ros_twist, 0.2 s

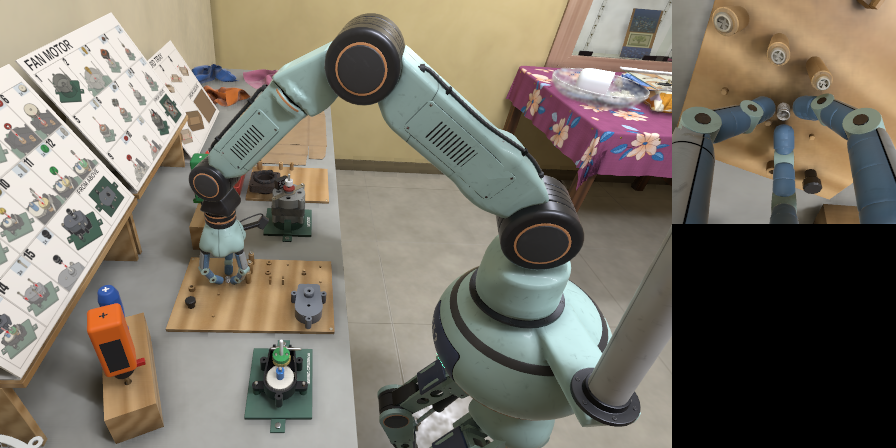R 513 -141 19, 0 0 -100, -1 100 0, 18, tips 0 -17 146, 15 9 147, -15 9 147. Base. Camera 357 527 671, -9 -80 -60, -100 5 8

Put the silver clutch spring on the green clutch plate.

twist: {linear: {x: 0.000, y: 0.000, z: -0.011}, angular: {x: 0.00, y: 0.00, z: 0.00}}
gripper: {position: 0.018}
thumb: {thumb_x: 0.000, thumb_y: 0.000, thumb_z: 0.000}
index: {index_x: 0.000, index_y: 0.000, index_z: 0.000}
middle: {middle_x: 0.000, middle_y: 0.000, middle_z: 0.000}
cmd_vel: {linear: {x: 0.000, y: 0.000}, angular: {z: 0.00}}
